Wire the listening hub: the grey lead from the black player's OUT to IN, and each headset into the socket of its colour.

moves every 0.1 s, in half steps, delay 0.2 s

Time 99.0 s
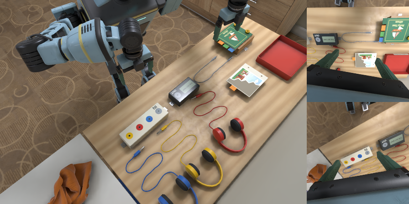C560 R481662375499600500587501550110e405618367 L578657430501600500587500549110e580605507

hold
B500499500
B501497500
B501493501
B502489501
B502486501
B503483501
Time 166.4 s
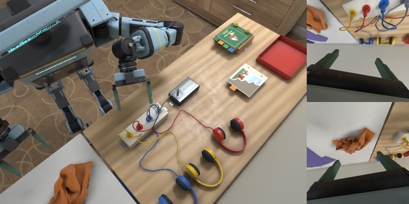C560 R393677297546582465560500580110e292637304 L483665344519558421597499523110e519664441

hold
hold
hold
hold
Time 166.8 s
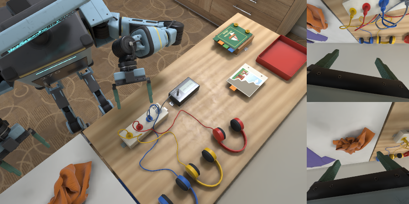C560 R393677297546582465560500580110e292637304 L483664344519558421597499523110e520663440

hold
hold
hold
hold
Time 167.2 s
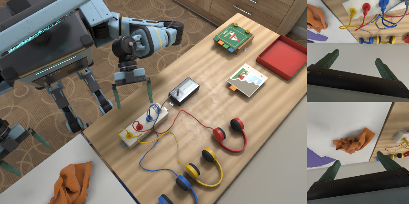C560 R393677296546582465560500580110e292637304 L483664344519558421597499523110e520663440

hold
hold
hold
hold
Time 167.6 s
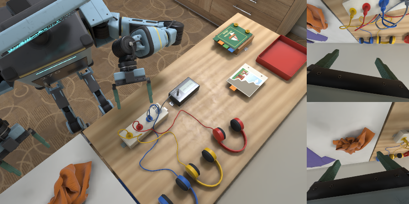C560 R393677296546582465560500580110e292637304 L483664344519558421597499523110e520663440

done
